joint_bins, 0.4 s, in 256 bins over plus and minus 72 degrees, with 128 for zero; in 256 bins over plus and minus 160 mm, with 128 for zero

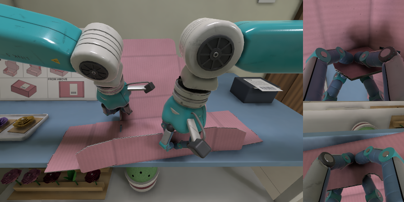R joints 62 30 -73 108 62 -83 43, 368 -53 46, 6 11 -99, 71 70 12, 0, tips 0 -7 122, 12 0 117, 0 5 122, -6 0 123. L joints 71 32 -85 103 -141 81 -36, 492 99 62, 53 8 -85, -51 -77 -39, 6, tips 0 10 118, 10 0 117, 0 -9 115, -7 0 116. Torso joints 453. Base. Head 0 32. Camera 164 0 288, 85 0 -53, 0 -100 0

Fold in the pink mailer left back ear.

128 128 128 128 128 128 128 0 128 128 127 129 128 128 128 128 128 129 128 127 127 128 127 129 126 128 129 0 128 128 128 128 128 128 128 128 128 128 128 128 128 128 128 128 128 128
